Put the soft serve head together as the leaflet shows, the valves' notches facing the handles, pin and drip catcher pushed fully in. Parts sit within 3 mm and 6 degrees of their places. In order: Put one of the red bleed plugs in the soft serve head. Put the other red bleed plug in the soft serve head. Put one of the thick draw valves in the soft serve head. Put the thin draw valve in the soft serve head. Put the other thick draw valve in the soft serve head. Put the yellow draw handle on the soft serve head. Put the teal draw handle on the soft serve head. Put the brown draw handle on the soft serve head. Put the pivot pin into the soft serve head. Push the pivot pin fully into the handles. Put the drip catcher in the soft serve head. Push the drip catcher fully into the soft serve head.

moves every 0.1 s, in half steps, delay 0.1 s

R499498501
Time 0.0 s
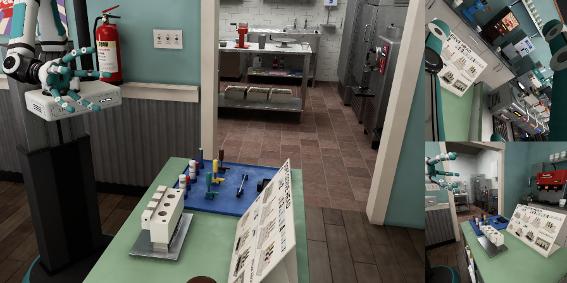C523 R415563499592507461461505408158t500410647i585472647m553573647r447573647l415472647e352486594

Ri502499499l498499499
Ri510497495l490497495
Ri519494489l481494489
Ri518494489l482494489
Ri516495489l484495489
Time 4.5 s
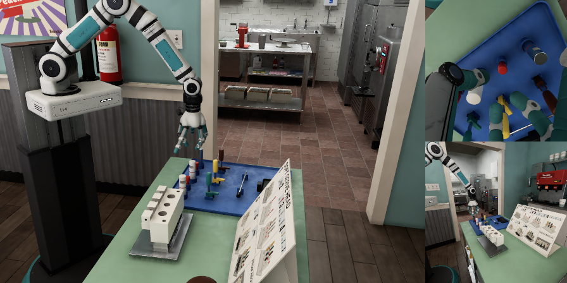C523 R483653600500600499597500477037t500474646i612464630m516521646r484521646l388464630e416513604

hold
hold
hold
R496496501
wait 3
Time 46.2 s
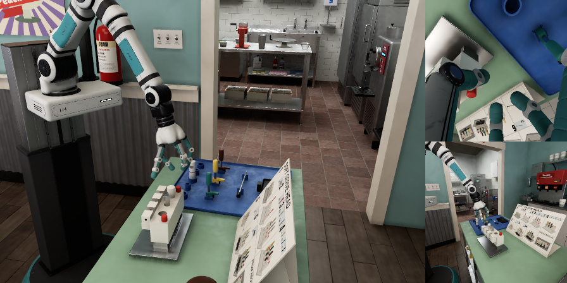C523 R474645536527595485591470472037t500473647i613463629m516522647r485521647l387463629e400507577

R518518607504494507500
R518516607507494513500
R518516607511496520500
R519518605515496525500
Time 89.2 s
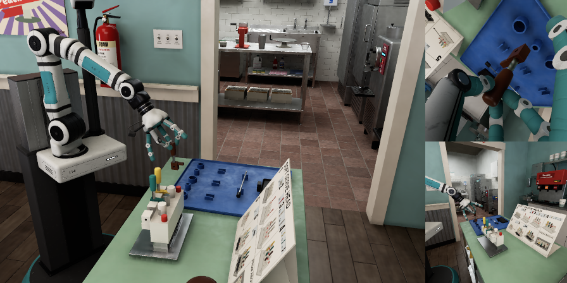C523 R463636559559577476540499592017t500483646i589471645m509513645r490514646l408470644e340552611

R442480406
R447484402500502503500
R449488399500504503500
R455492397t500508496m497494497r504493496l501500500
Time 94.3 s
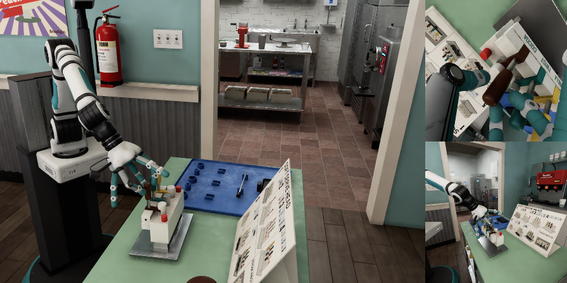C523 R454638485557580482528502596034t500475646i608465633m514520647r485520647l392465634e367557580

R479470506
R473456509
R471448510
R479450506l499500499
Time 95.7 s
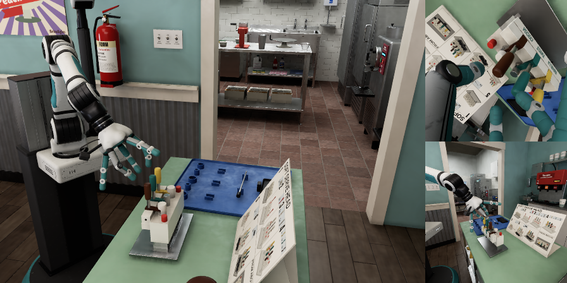C523 R448624487557580482528502596069t500457652i612464630m524534651r475534652l387464629e363555585

Rm519526494r482524494
Rt500487497
Rt500496499
Rt500499499
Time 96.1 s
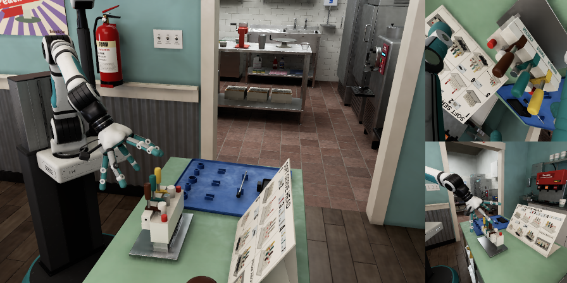C523 R448624487557580482528502596158t500411647i612464630m552571647r448571648l387464629e363555585

hold
R501490504t500504500m498497500r502498500
R507474510503504500500t500507500m496494500r504495500
R518468522506508500500t500510500m494492500r506492500
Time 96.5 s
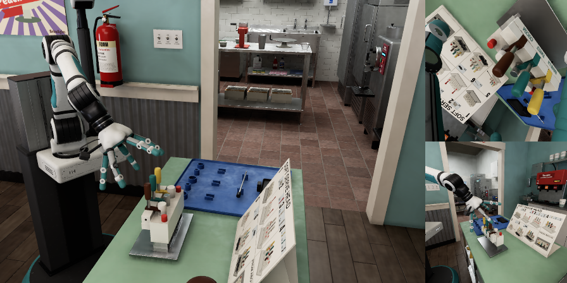C523 R448624487557580482528502596158t500411647i612464630m552572647r448572647l387464629e363555586

R531476534510514499500t500510500m494492500r506492500
R543488542514520498500t500509500m494492500r506492500
R545498545516520499500t500507500m494491500r506492500
R544506547516520499500t500505500m493491500r506492500
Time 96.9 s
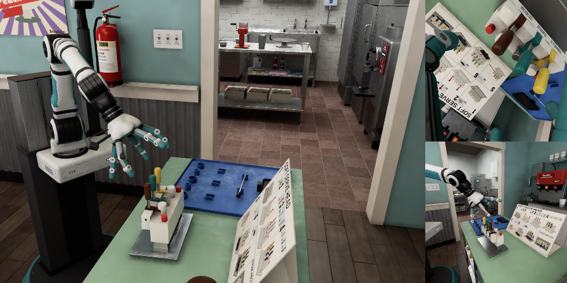C523 R455619494556581482538495593137t500423647i612464630m545562647r455562647l387464629e363554588

R544512547517520498500t500505500m493491500r506492500
R544514547517520498500t500506500m493491500r506492500
R542516545516520499500t500507500m493491500r506491500
R541518547513520499500t500508500m493491500r506491500
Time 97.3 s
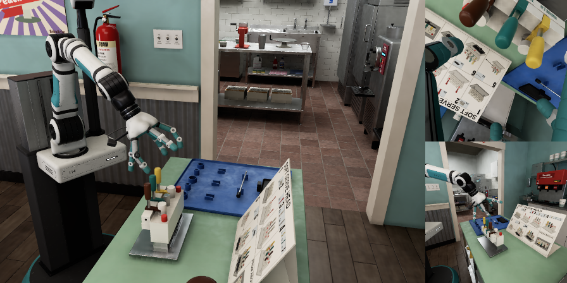C523 R465622504554583484551483584116t500431647i612464630m537551647r462553647l387464629e365554590

R542518545514520498500t500508500m493490500r506491500
R541518544514520498500t500508500m493490500r507491500
R540520542513520499500t500508499m493490496r507491499
R541522544513520499500t500508499m493490492r507490495
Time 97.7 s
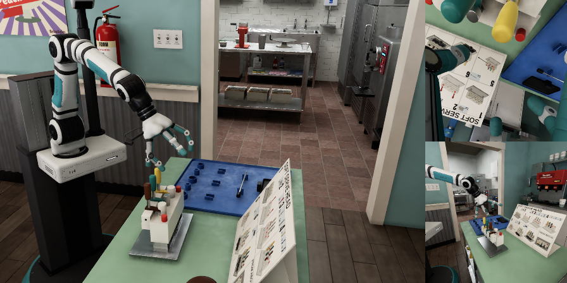C523 R474626513552584484563475573092t500440647i612464630m529540647r469542647l387464629e368554591

R541524544516520499500t500509500m494491489r507490491
R540526542514520498500t500510500m494491489r507491489
R538526541513520499500t500511497m494492493r506492490
R538526541513518499500t500511493m494491497r506492494
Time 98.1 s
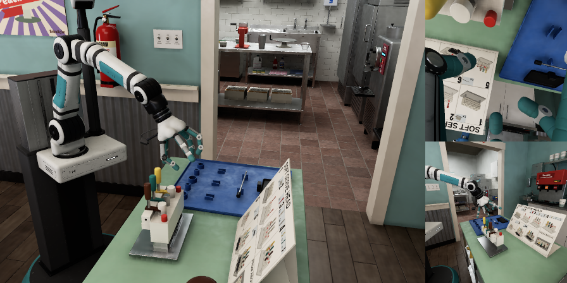C523 R484632523550585485573467559064t500451647i612464630m520528636r478530639l387464629e372555591

R541528541513518499500t500511490m494492499r506492497
R538528541513518499500t500510489m494491499r506492499
R538530541513520499500t500510492m497495499r506491499
R537530539513520499500t500509496m497496500r503496500
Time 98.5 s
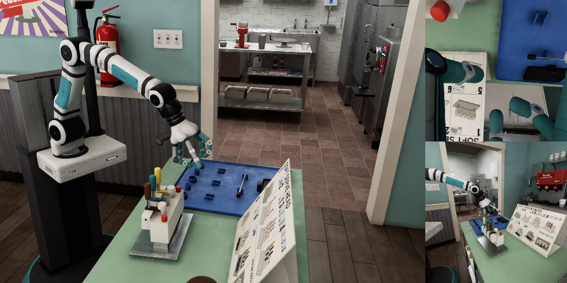C523 R493639532548587486581462545039t500466636i612464630m513518633r485521633l387464629e378557591

R537532539513518499500t500508499r503496500
R536532538511518498500t500506500m498498500
R536534538510518499500t500505500
R537534539510518499500t500505500
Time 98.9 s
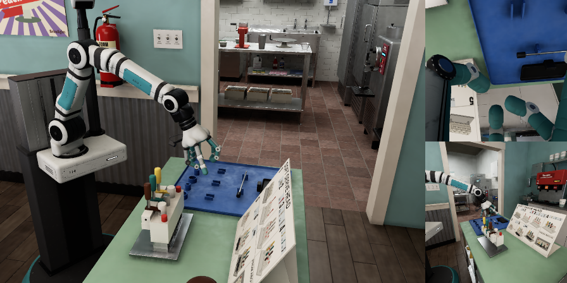C523 R501646540546588487586459529025t500476633i612464630m511514633r489515633l387464629e385560591

R537534539511518500500t500505500
R536536538511518500500t500501500r501499500
R536538538510518499500t500502498i498501502m498498498r502497498l502500502
R534536536510518499500t500501500i500500499m500500501r500499500l500499500
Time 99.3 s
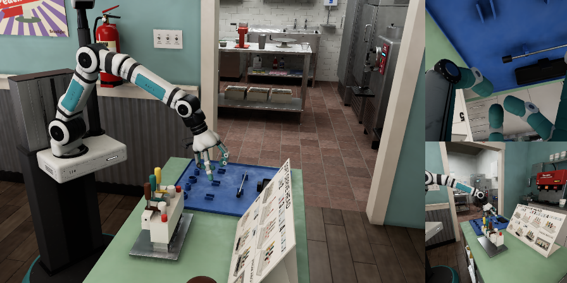C523 R510654549544589488590457513020t500481633i612464630m510514632r490514633l387464629e393563591

R534536536510518499500t500502499i499500501m499499499r501499499l501500501
R536536535510518499500t500504498i495501504m499498498r502498498l504502504
R536536535510518499500t500501500i501499499m501501500r499501500l500501500
R537536537510518499500t500500501m501501501l499500499
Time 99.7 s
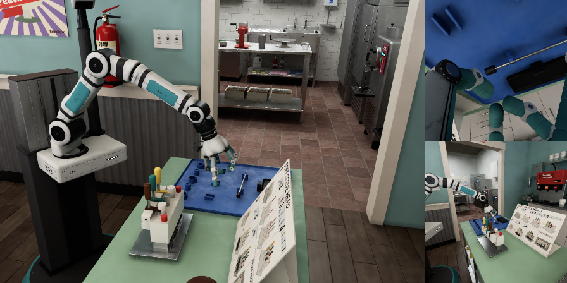C523 R518663557542590488590457498016t500483631i611464631m509513631r491512632l388463630e401568592

R536538535510518499500
R532536531510516499500i502500498
R525532521507512499500
R515520513
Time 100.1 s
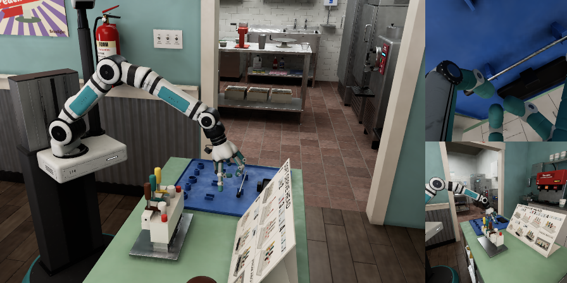C523 R526671564541591490589458482017t500483632i612463629m510513632r490513632l388464630e409574593

R505508506501502499500
hold
R496498498500500500500
hold
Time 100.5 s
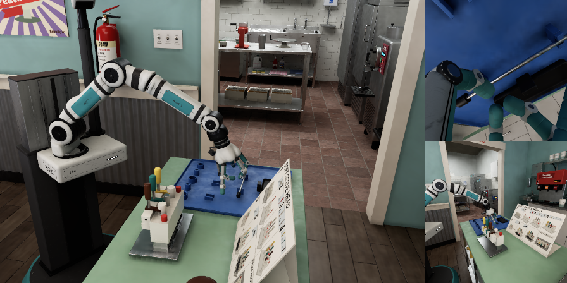C523 R529674566541591490588458479018t500483632i613463629m510513632r490513632l388464629e411577593

R500502500
R504512499
R509522497
R511528495
